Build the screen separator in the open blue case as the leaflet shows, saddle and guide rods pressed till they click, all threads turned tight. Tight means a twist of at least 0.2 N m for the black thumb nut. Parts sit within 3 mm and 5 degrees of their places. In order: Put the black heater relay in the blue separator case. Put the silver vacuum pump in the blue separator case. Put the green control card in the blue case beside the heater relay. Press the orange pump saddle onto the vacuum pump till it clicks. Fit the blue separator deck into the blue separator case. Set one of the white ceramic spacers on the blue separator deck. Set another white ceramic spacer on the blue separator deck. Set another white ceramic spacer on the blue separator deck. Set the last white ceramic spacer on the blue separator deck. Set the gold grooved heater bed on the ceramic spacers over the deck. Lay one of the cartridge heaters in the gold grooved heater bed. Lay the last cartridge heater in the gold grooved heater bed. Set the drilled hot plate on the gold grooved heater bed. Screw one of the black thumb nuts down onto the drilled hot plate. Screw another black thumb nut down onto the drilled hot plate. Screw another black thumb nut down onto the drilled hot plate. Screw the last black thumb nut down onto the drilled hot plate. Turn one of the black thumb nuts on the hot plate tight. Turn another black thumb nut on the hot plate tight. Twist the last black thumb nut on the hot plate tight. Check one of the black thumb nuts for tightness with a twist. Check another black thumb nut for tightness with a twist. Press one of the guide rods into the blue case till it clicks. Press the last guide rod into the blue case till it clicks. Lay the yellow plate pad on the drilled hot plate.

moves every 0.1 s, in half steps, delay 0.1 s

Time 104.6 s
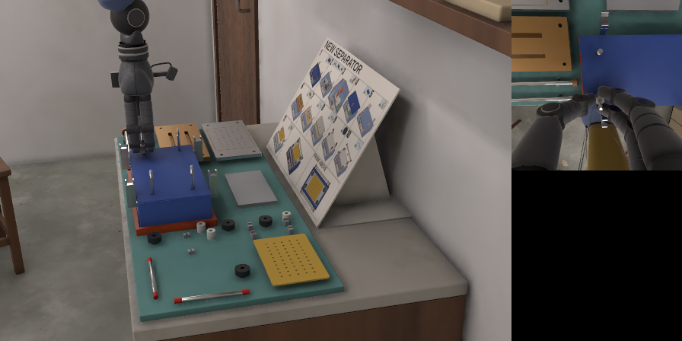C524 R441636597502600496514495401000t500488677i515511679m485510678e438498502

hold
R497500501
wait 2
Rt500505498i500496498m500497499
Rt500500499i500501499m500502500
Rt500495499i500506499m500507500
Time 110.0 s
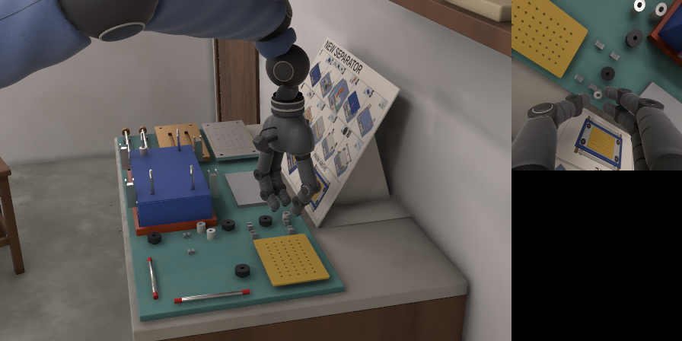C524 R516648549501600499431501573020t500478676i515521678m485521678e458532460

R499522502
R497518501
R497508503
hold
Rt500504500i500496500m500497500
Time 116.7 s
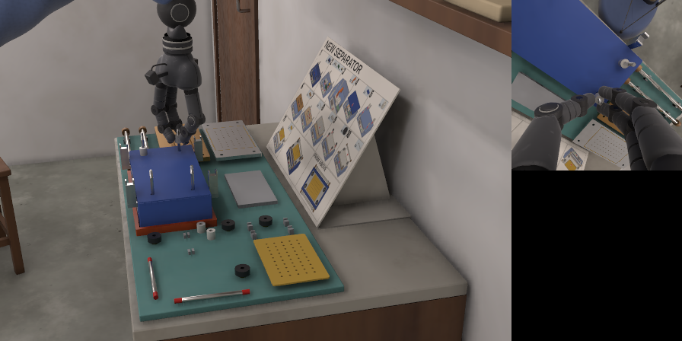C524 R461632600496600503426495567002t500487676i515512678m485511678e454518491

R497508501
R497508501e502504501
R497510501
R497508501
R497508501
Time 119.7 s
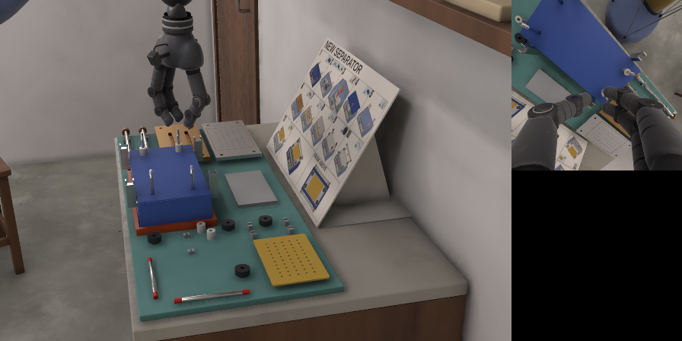C524 R463619592497600503418496557020t500478676i515521678m485520678e448509482

R530472396499450497500e471476418
R530484394499448497500e471482418
R528498393497448497500
R530510396498450495500
R527530404499454497500
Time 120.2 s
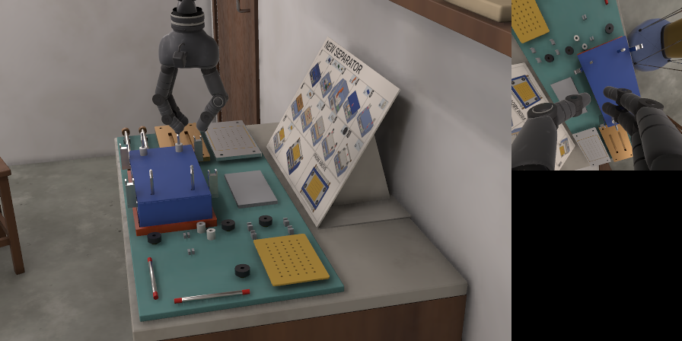C524 R471613564498600502401498515020t500478676i515521678m485521678e440503459

R524548411499458497500e494520439
R519568426497464497500e503526454
R516576440497470497500e513534462
R513584450499474497500e519542469
R511582455499478497500
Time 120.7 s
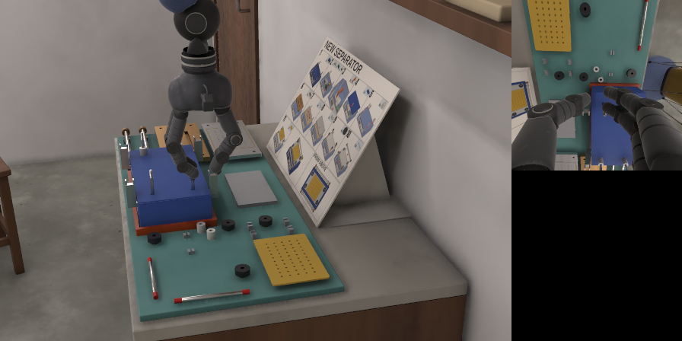C524 R478628542499600501402500479020t500478676i515521678m485521678e439508444

R507574462499482497500
R505560472498486499500
R503544486500492500500
R499528496
R496514501
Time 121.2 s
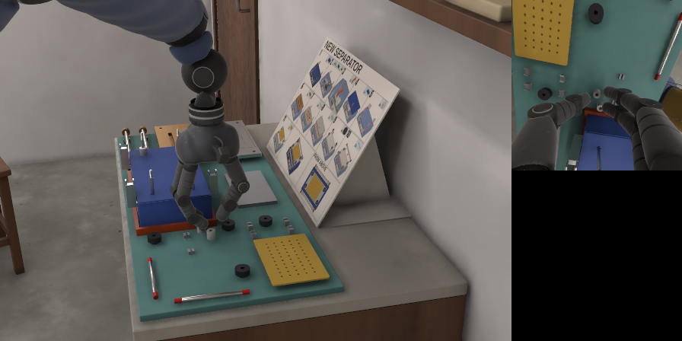C524 R481646533500600500406500465020t500478676i515521678m485521678e443518439

hold
hold
R499496502
hold
hold
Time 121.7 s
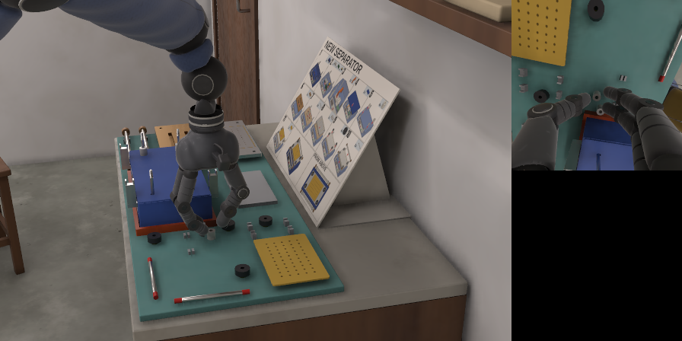C524 R481648533500600500407500464020t500478676i515521678m485521678e444519438

R497508501e502502505
R497518501499500497500e507506509
R497520503
R499516502
R497510501
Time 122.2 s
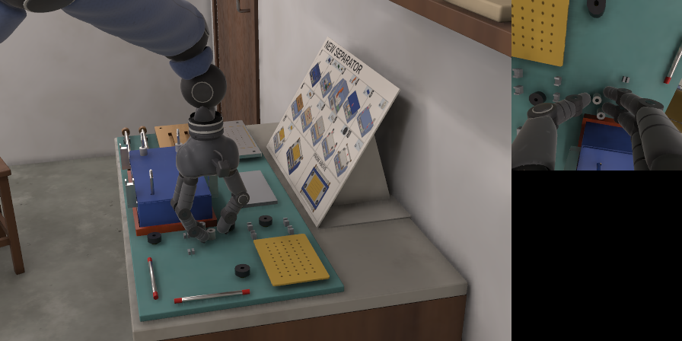C524 R481652533501600500407501464020t500478676i515521678m485521678e445519440

R497502501
hold
Rt500504500i500496500m500496500
Rt500505500i500495500
Rm500496500
Rt500505500i500494500m500495500
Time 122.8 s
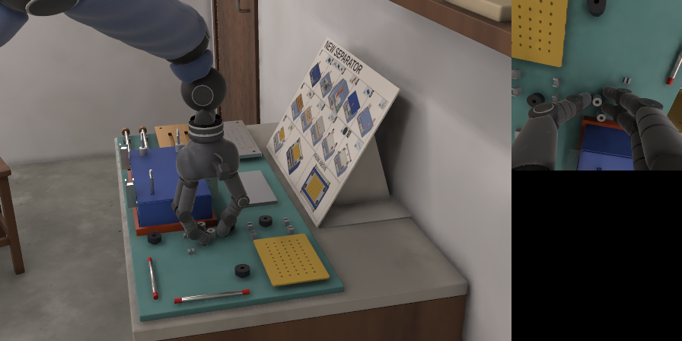C524 R481652533501600500407501464016t500480676i515519678m485518678e445520440

Rt500505500i500494500
Rm500496500
Rt500505500i500493499m500495500
Rt500499500i500492499m500499500
Rt500499500i500493499m500501500
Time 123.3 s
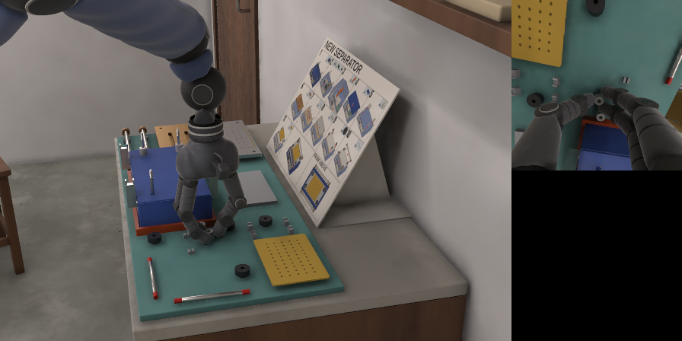C524 R481652533501600500406501465006t500486677i515514679m485514678e445520440

Ri500494500
Rt500504499i500500499m500496499
Rt500508498i500499499m500493498
Rt500507498i500497498m500494498
Rt500505498
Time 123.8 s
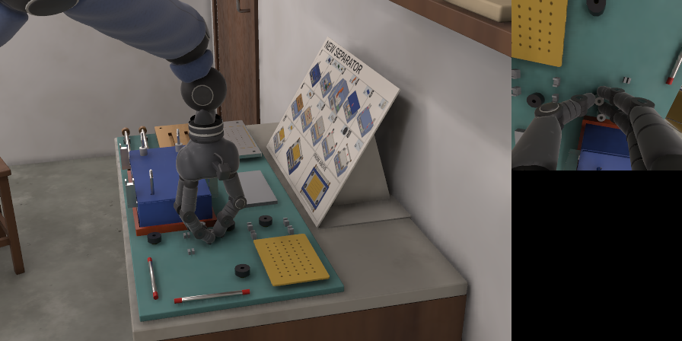C524 R481652533501600500407501465002t500487676i515510678m485514678e445520440

hold
hold
R497482501i500499499
R495464502500496500500m500494498
R482448511498480499500
R466440520497462501500
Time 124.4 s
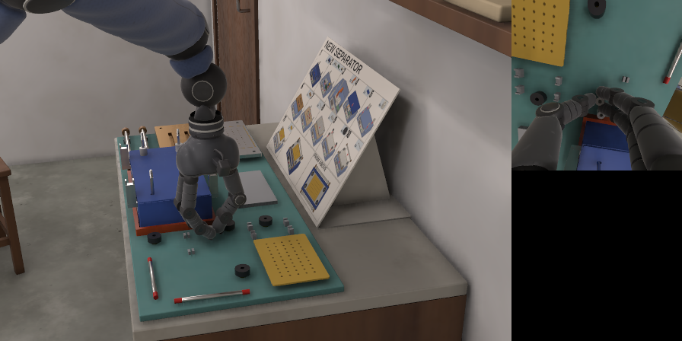C524 R481649533501600500407501464000t500488676i515508677m485513678e444519439

R452432530497444501500e473446524
R443426535496432501500
R436428537496426501500
R434436537497426503500
R439448536496426505500e471454530
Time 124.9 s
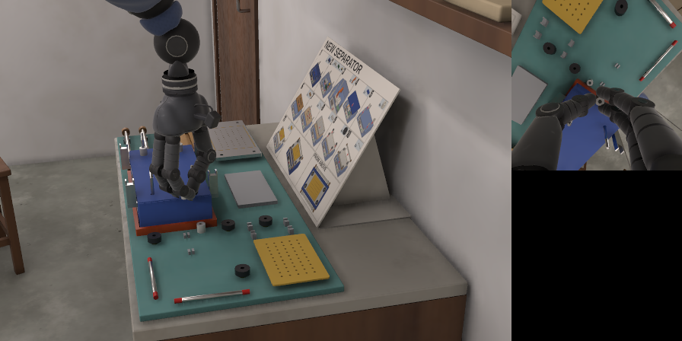C524 R468632540502600497436499423000t500488676i515508677m485513678e436504445

R441458535496430505500i500500501e474456533
R449468531497440503500e479468529
R458476524499452504500e487478519
R474488514499470504500e494490511
R487498508499484502500
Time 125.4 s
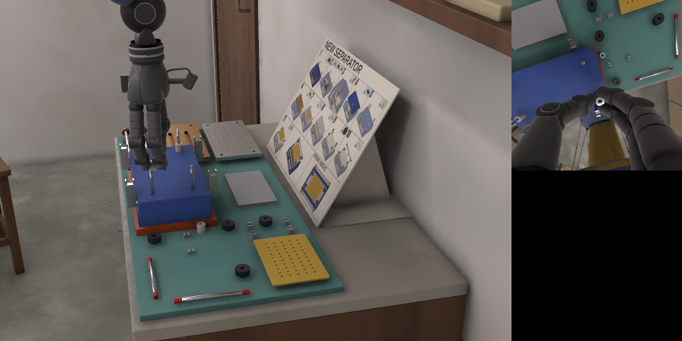C524 R455623548501600494490495401000t500488676i515509678m485513678e430494453

R494502504
hold
hold
R497498503
R498502506
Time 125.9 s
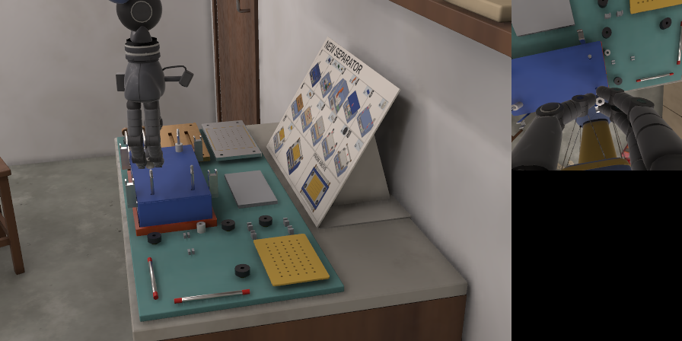C524 R453623548501600494497494400000t500488676i515509678m485513678e429493454

R498504506
R499504504
R497504501
R497506501
R497508501
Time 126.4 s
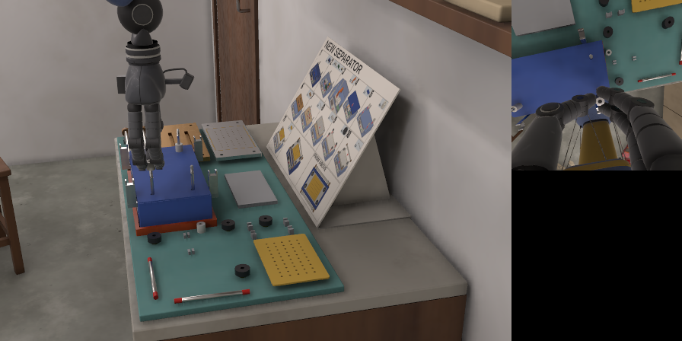C524 R453624549500600494497494400000t500488676i515509678m485513678e430494455

R499508502
R499508502
R497508503
R497508503t500503499i500501500
R497508501
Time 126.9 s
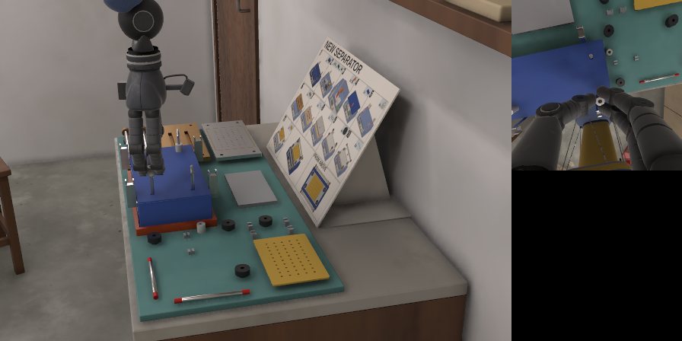C524 R453627549500600494497494400000t500488676i515509678m485514678e432495455

R497510501
R497510501
R497508501
R497496501i500499500
hold
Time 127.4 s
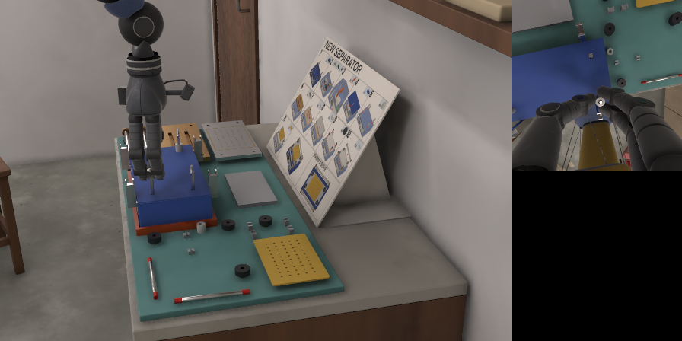C524 R453629549500600494497494400000t500488676i515509678m485513678e433497456

hold
Ri500499499
hold
hold
hold
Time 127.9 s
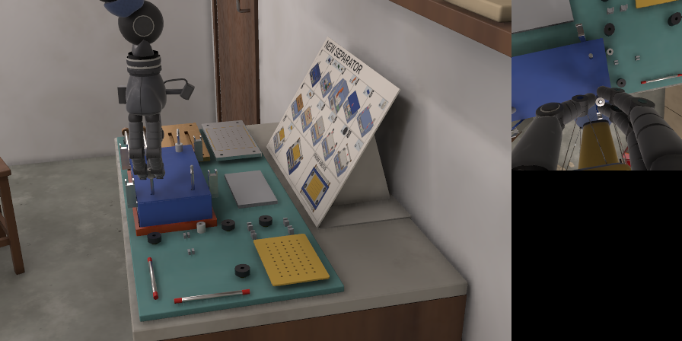C524 R453629549500600494497494400000t500488676i515509678m485513678e433496455

Rt500504498
R497500501
hold
R497500501m500494498
R497500501
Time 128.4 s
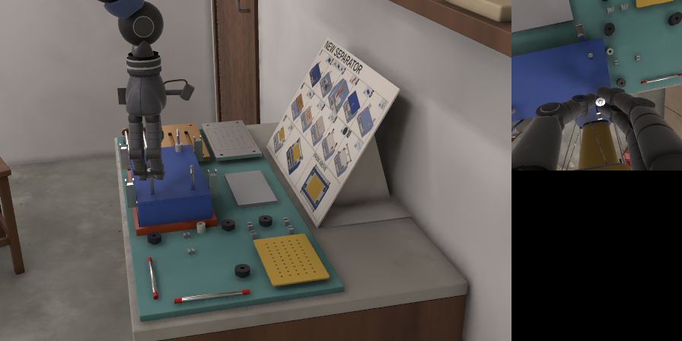C524 R453629549500600494497494400000t500488676i515509678m485513678e433497455

R499500502
R499500502
R499500502
R499500504
hold
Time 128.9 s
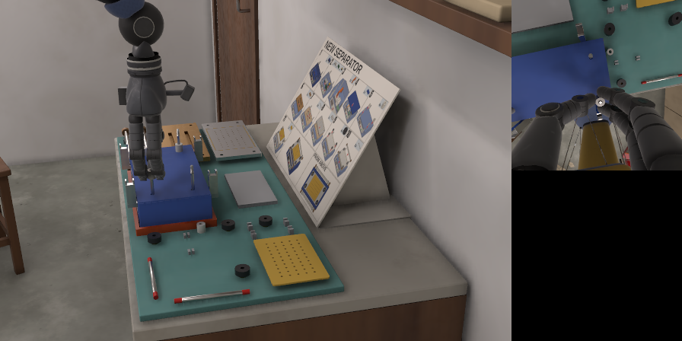C524 R453629549500600494497494400000t500488676i515509677m485512678e434497455

R497500503
R495498502
R496498501
R498500499
hold
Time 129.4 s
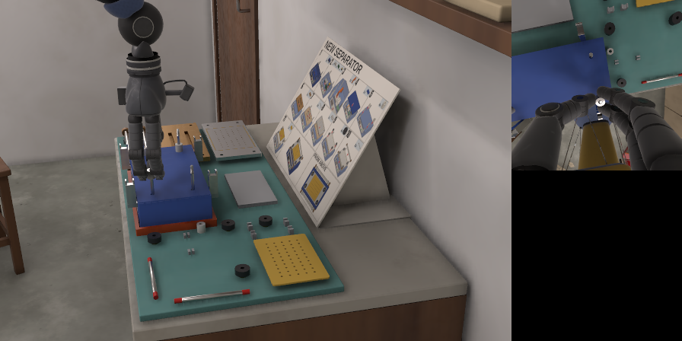C524 R453629549500600494497494400000t500488676i515509677m485512678e433497456

R500498500
R499496502
R499498504
hold
hold
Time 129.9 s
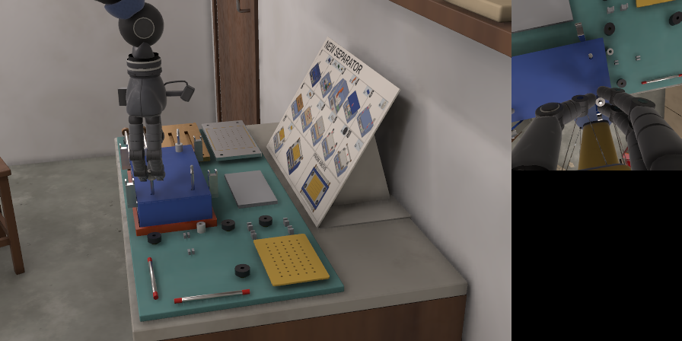C524 R453630549500600494497494400000t500488676i515509677m485512678e434497455

hold
R497500501
R497504501
R497508501m500495498
R497508501
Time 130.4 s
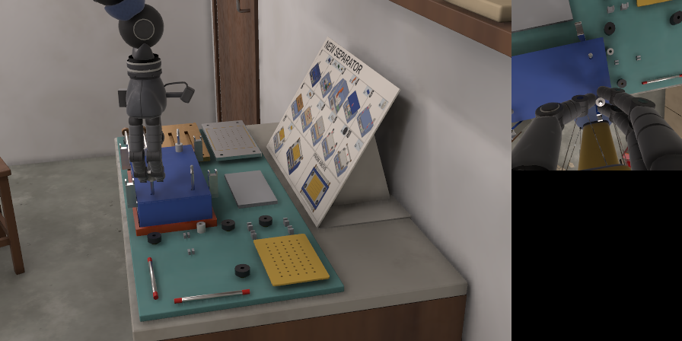C524 R453631549500600494497494400000t500488676i515509677m485512678e434497456

R497508501
R497508501
R497510501
R499510504
R499510504
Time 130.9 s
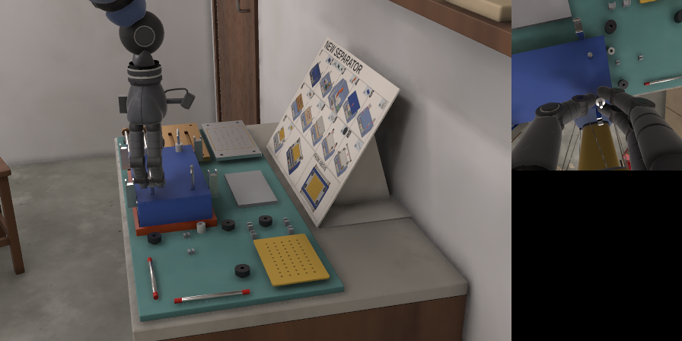C524 R453633549500600494497494400000t500488676i515509677m485512678e436499456

R497508501m500494498
R497508501t500504499
R497508501
R497506501
hold
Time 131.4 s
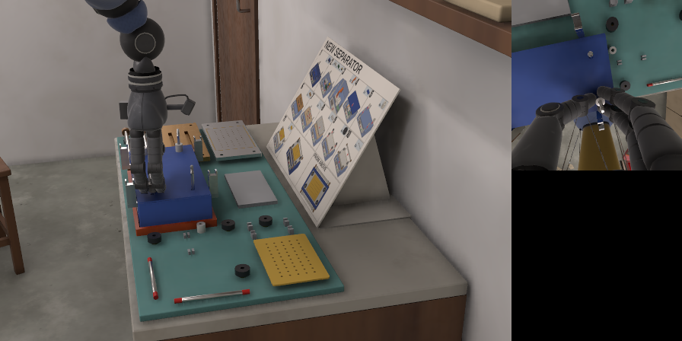C524 R453636549500600494497494400000t500488676i515509677m485512678e437501457

hold
hold
Rt500502499m500497499
Rt500501500i500500501m500499500
Rt500498500i500502500m500502500
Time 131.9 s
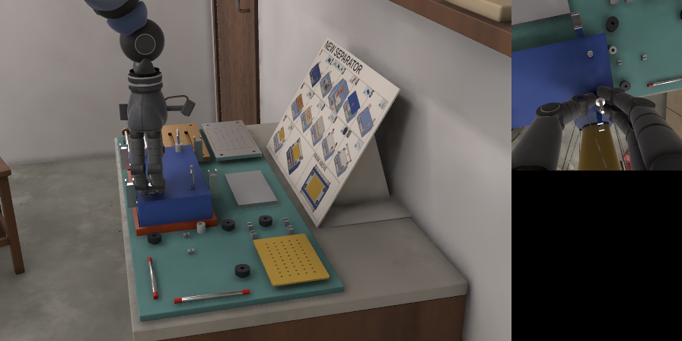C524 R453636549500600494497494400000t500488676i515509677m485512678e437501457

Rt500497500i500503500m500503500
Rt500496500i500505500m500504500
Rt500495500i500507500m500505500
Rt500495500i500508500m500505500
Ri500507500
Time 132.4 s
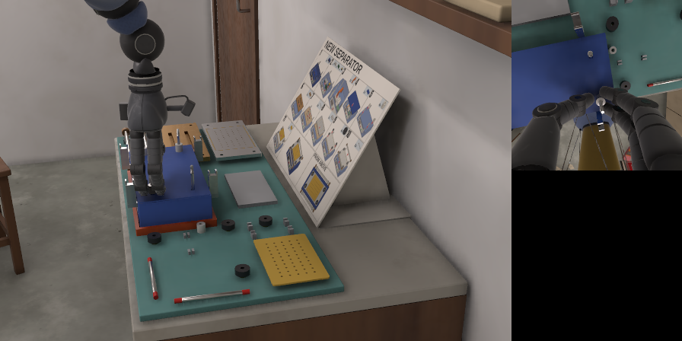C524 R453636549500600494497494400010t500483676i515515678m485518678e437501457

Ri500503500m500501500
Ri500500501m500499500
hold
Ri500499500
Rm500499500
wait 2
R499482502
R499464502
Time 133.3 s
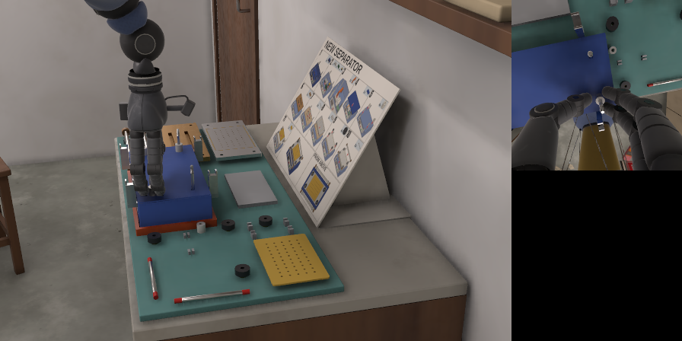C524 R453636549500600494497494400015t500481676i515518678m485518678e437501457

R497446501e474474489
R497438501t500497500i500502500m500503500e470470490
R497444501e474476491
R502460501500504500500i500502500m500502500
R516474495500520500500
